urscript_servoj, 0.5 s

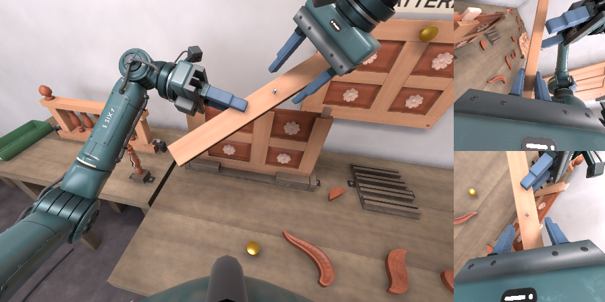R joints 115 48 -85 106 -70 75 -70, 459 -109 356, 29 45 -84, 66 55 52, 62. L joints 53 13 -26 89 -71 87 6, 443 -24 312, -31 -92 -22, -63 3 77, 20. Torso joints 346. Base. Head 0 42. Camera 113 0 501, 74 0 -67, 0 -100 0
servoj([2.0036, 0.8384, -1.4835, 1.8522, -1.2132, 1.3090, -1.2194]) # right
rq_move(112) # right
servoj([0.9289, 0.2286, -0.4540, 1.5602, -1.2414, 1.5160, 0.0976]) # left
rq_move(209) # left
set_torso([0.346])
set_base([0.000, 0.000, 0.0000])
set_head([0.0001, 0.7334])

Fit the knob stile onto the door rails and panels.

servoj([2.0934, 0.9969, -1.4841, 1.8399, -1.1147, 1.4087, -1.0670]) # right
servoj([0.9276, 0.2285, -0.4528, 1.5607, -1.2403, 1.5148, 0.0961]) # left
rq_move(255) # left
set_head([0.0006, 0.7306])
